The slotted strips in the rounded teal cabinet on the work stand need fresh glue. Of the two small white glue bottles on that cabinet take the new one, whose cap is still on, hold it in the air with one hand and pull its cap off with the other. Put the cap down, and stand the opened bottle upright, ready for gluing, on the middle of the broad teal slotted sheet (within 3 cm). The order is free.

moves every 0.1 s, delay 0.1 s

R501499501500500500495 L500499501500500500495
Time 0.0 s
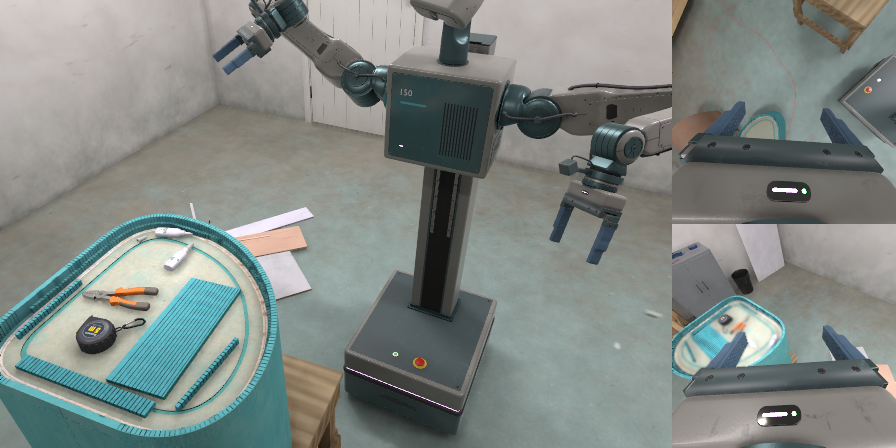C535 R429599563420550465463505593110e450589668 L615657450472590467482529594110e714600502

R500502499498500498500 L497501503501501502500
R500506496496501495491 L491505507503501505490
R499512490493502490500 L482511511506502510500
R499517484490504486495 L474515515510503514485
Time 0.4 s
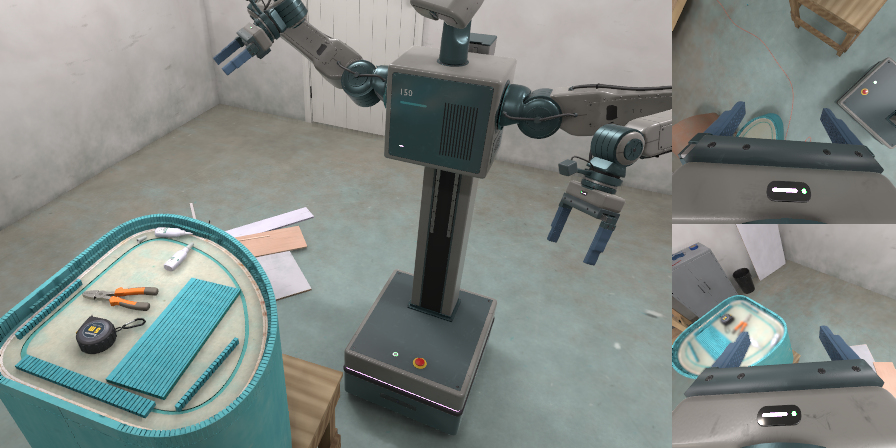C535 R429600563422551464463509593101e448590667 L614658451469590469482527595110e714601502

R499521481487505483500 L470517517512503518500
R499522480486506482496 L469515518512502520494
R499522481487506481500 L469512517512500521500
R499521482487507481495 L470509515511500521495e502551494
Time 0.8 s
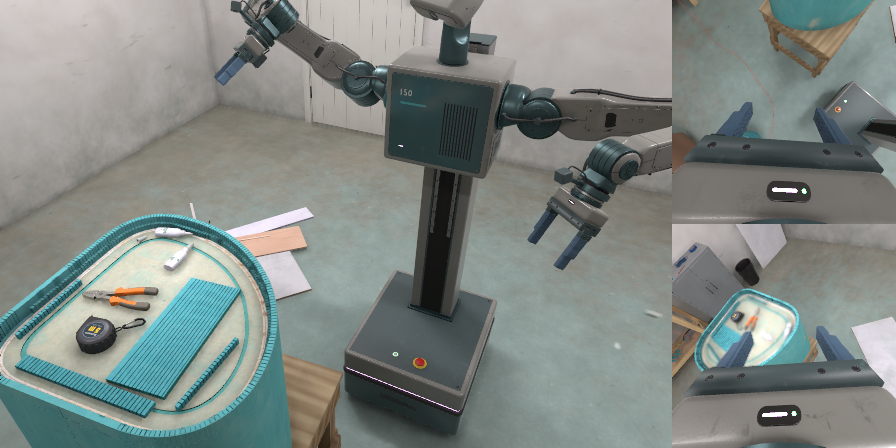C535 R428608556431560461473529592092e444592664 L604664456450585482481510598089e715611499

R500521483487508481500e485514487 L471507512511499520500e500546497
R499521484487509482496e484517486 L472505510511498520495e499536499
R498522484488509482500 L473502508511496521500e500520500
R498521483489509482496 L476500504511495521495e500503500
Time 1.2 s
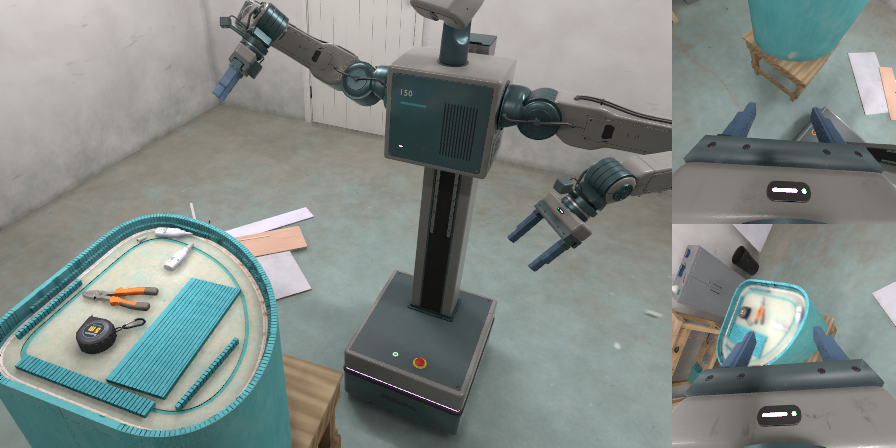C535 R428615550441568457490547588083e439597659 L594666460431572492479491597079e716629498

R498521484489510481500 L479499501511494520500e500518503
R498520485489511481495 L481497498510494520495e499543505
R498520486489511482500 L483497495510493520500
R497519486490511482496e485531486 L484496492510492520495
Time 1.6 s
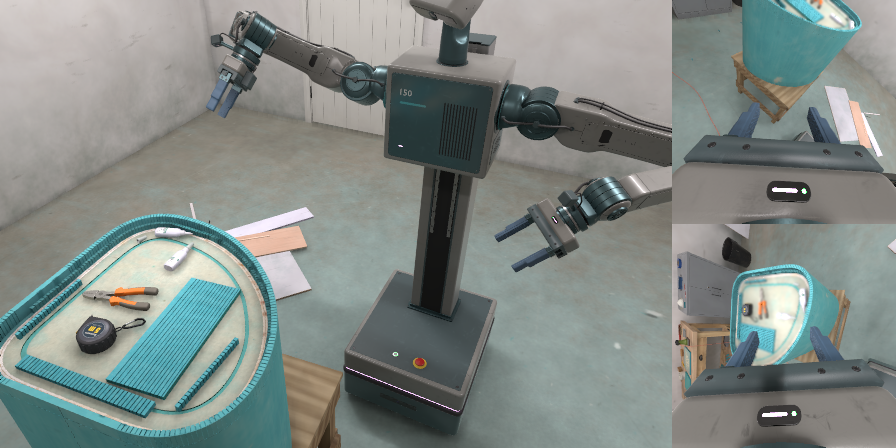C535 R427623544451574454512558581074e434603655 L586666460417555495477473593069e716635498

R496520485490512482500e488529487 L485496489510491520500
R494520486491513482495e491526488 L487496486510491519495
R495520487491513483500e488536484 L489496483510491519500
R495520487491513483496e488542482 L490497480510490519495
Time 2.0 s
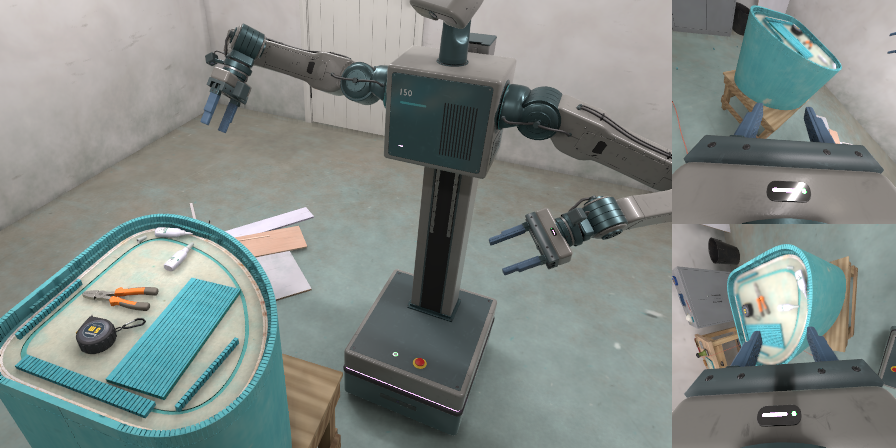C535 R425630538461578451535562570065e429614650 L581665456407535491476456587059e713655501

R494520486491514483500e494524490 L491498477510489519500
R493520486492515483495e499506498 L491499474510489518495
R492520488492515483500e498506496 L492501472510489518500
R493520488492515483500e495528489 L492503470511490518497
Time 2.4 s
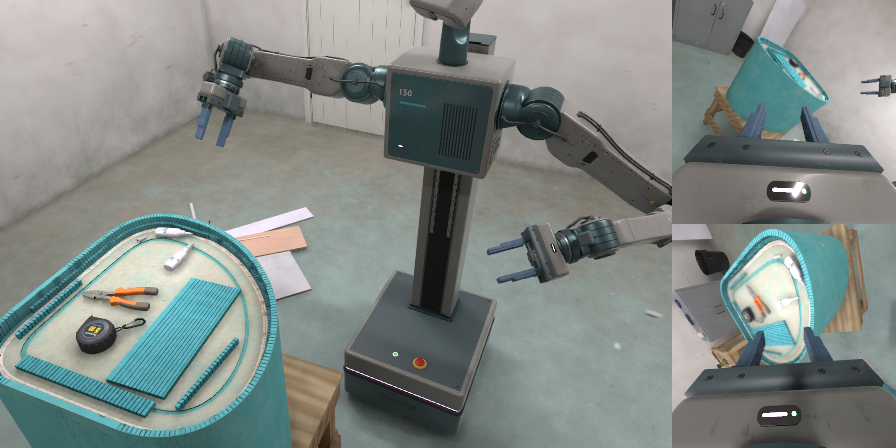C535 R423637533468580449558559556056e427623646 L577665448403516483477441577050e706675505

R491521487492515484500 L489505468511490518500
R490521486492516484500 L486506465512490517500
R488522486493517484500 L482508465512491516500
R489522486494517484500 L479509466513492515500
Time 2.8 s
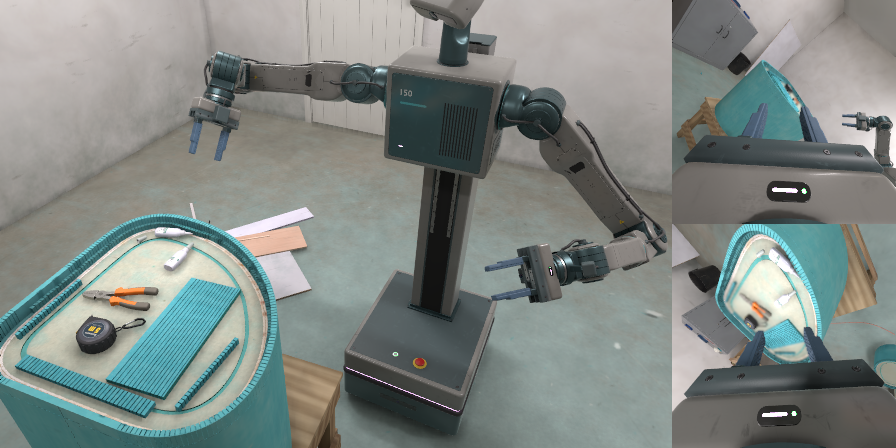C535 R419645528474580446578550538056e425634642 L573667437404499473482427565047e691696509

R489523485494517485500 L474510468513493514500
R488524484494518486500 L467510469514495512500
R487524483495519486500 L460510471514497511500
R487524482495519486500 L452508473514499510500
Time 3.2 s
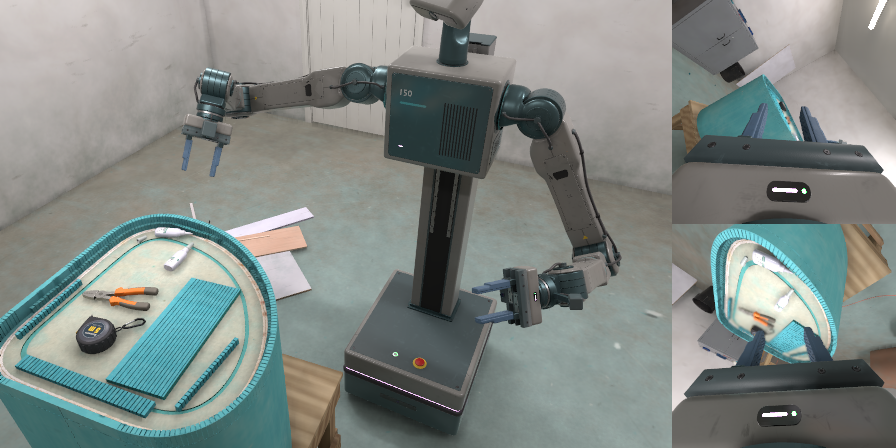C535 R415653523477581445591537516056e424650633 L563671425407489465490415552047e668712510

R487524479496519487500 L446506477514501508500
R488525477497520488500 L441503481514502507500
R490524475498520489500 L437500486513504505500
R493522473499520489500 L435497491512505504500
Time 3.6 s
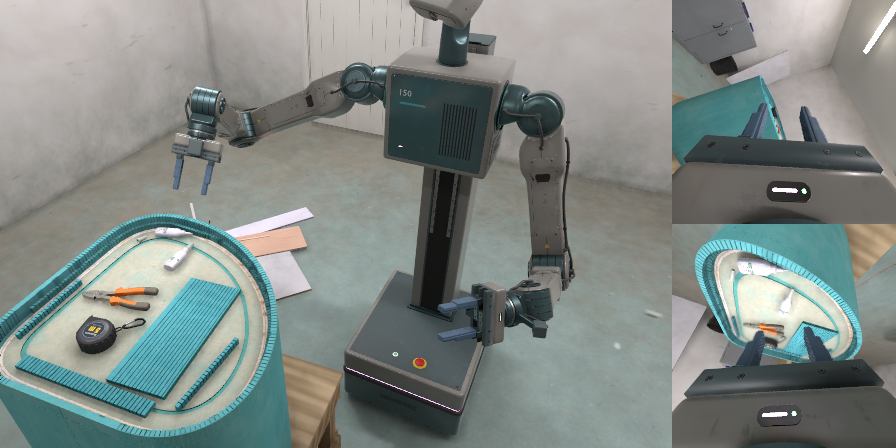C535 R410662516478582447597522493056e427668620 L544673418408486464500407537047e640720508

R497518471500519490500 L435494496511507502500
R501514469502518491500 L435491500511508501500
R505508471503515493500 L436488504510508500500
R508503475504512495500 L436486508510509500500
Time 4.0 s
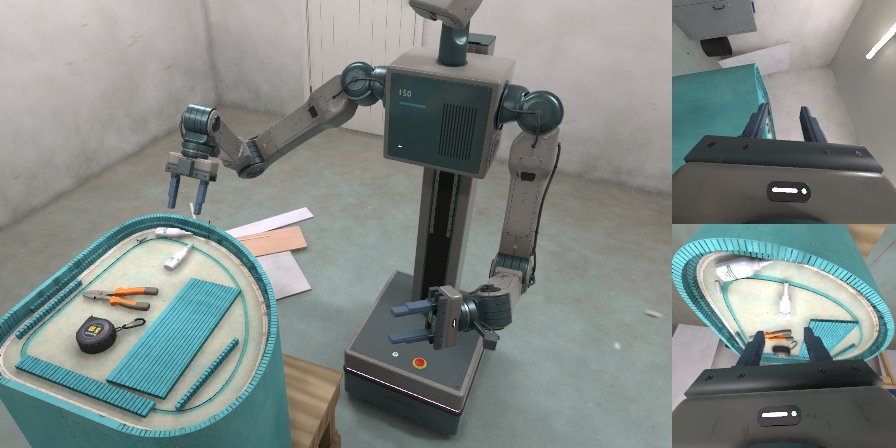C535 R408669506477585452595510472056e434683599 L521671416406488469505403524047e613719506

R507500484 L444486510508508499500
R505498492 L455486511506507499500
L471490509504505498500
R502498501500501500500
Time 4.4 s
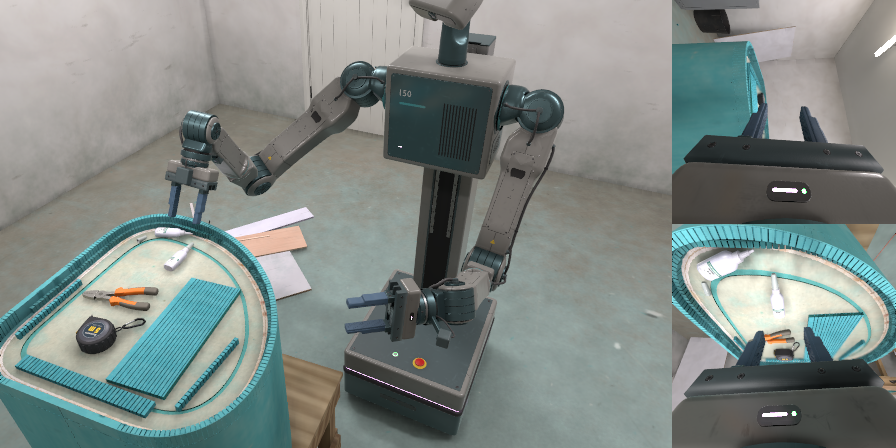C535 R410670500476587457593508464056e439688583 L502667419403491477506401514047e594713504

R502498501 L496497502
L501499500500500500500
hold
hold
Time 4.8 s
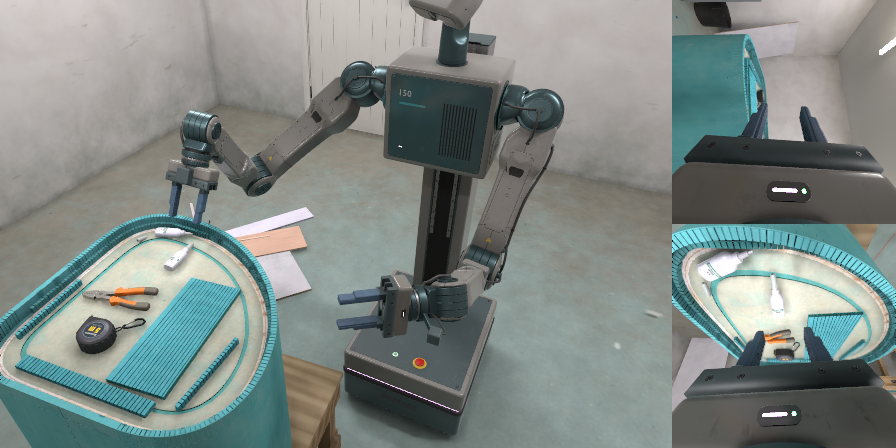C535 R410670500476587457593508464056e440688582 L500667420403492478505401513047e591712504

L501498501
hold
R502498501 L502497501
R502497501 L503497501
hold
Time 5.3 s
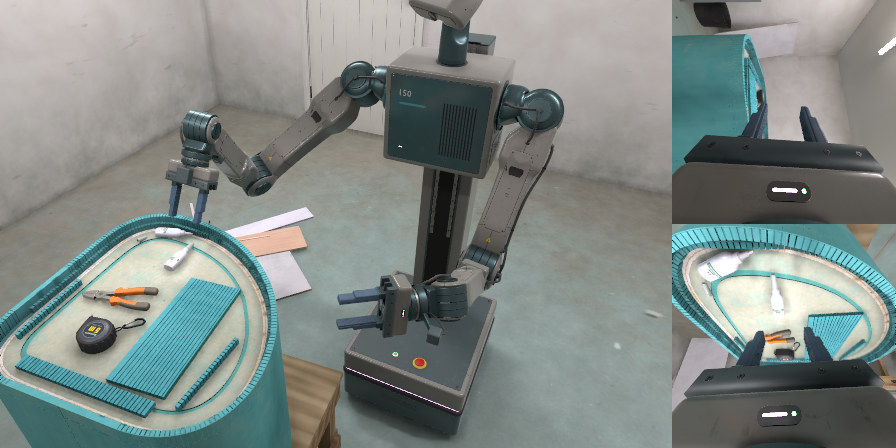C535 R410670500476587457593508463056e440688583 L500667420403492478505401513047e591712504

hold
hold
hold
R498508500502500499500
R493518498503500497500
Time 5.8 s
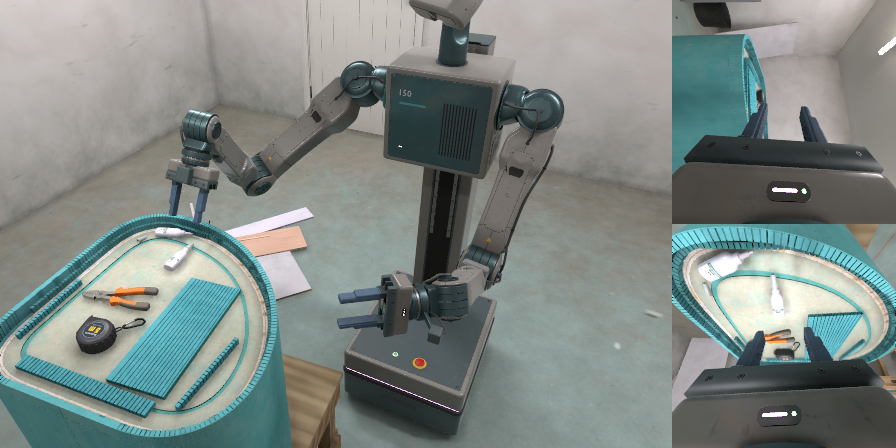C535 R410669500476587457593508464056e440688583 L500666420403492478505401513047e591712504

R488532495506500494500
R485541494507500492500
R487543495507500492500
R492541496507500493500
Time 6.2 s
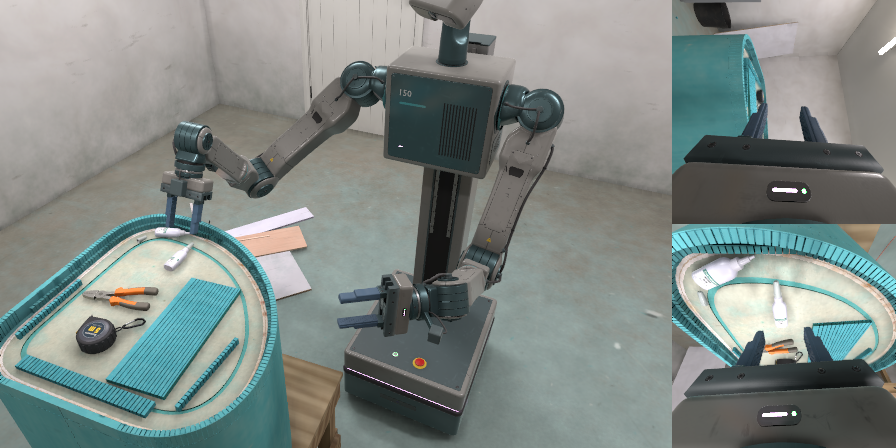C535 R406679499481591462593504464056e441689582 L500666420403492478505401513047e591712504

R496534498
R499527499503500498500
R500519500
R501512500
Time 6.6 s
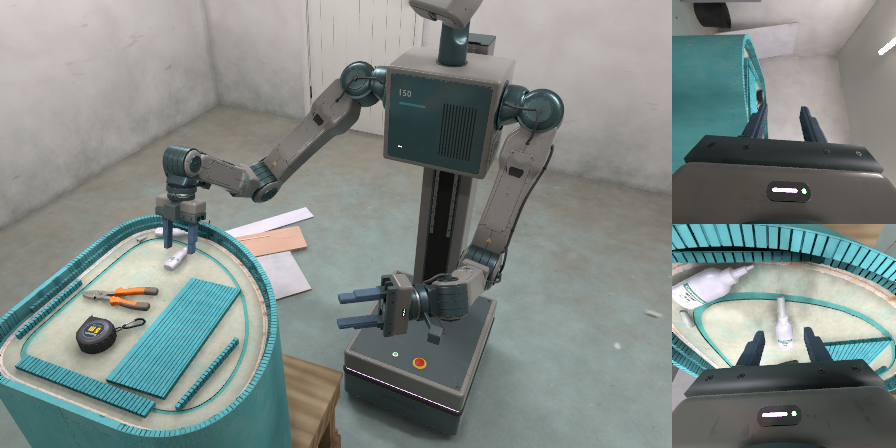C535 R404692498487594468593500464056e444692581 L500666420403492478505401513047e591712504

R501506501
hold
hold
hold
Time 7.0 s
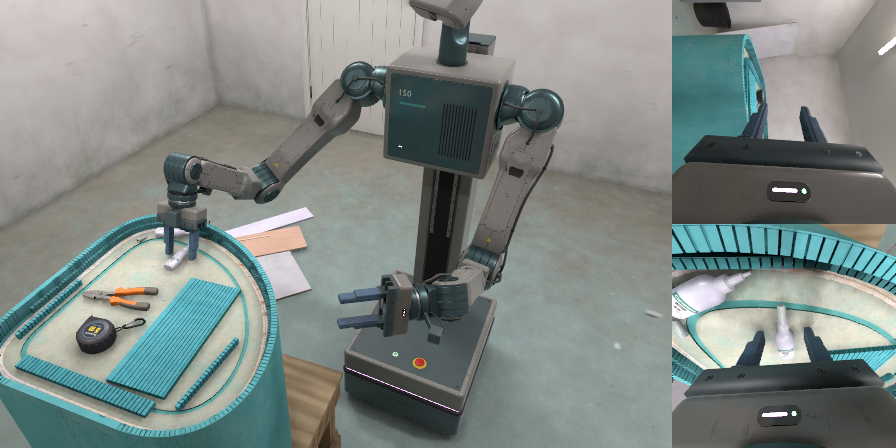C535 R403695498487594468593500464056e445694582 L500666420403492478505401513047e591712504

R502498500500500500460
R501498500500500500460
R501498500500500500460
R501498500500500500460
R501498501500500500469
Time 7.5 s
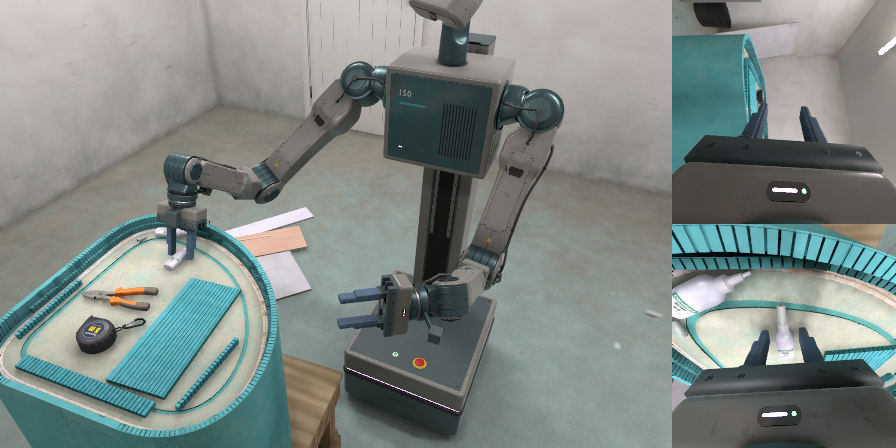C535 R403695497488594468593500464031e445694582 L500666420403492478505401513047e591712504

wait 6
R502498500
hold
hold
R502494499498500501500
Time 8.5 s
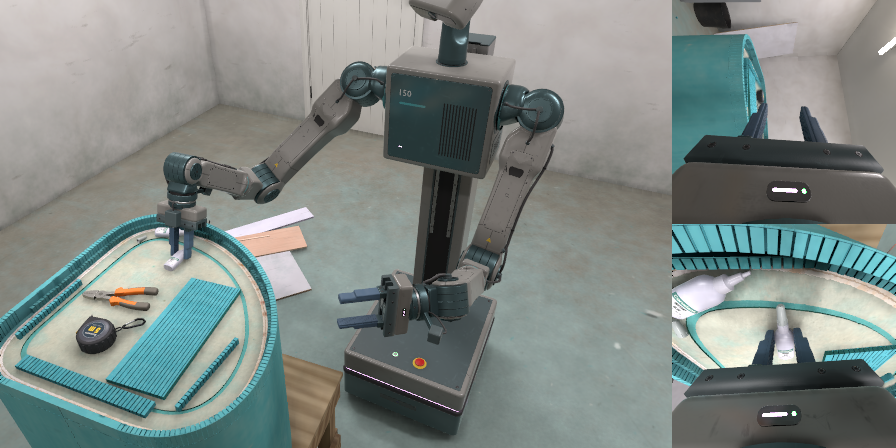C535 R404695497488594468593500464026e445694582 L500666420403492478505401513047e591712504

R503488499497500501500
R505477497496500502500
R508465495495499502500
R514454489494497503500
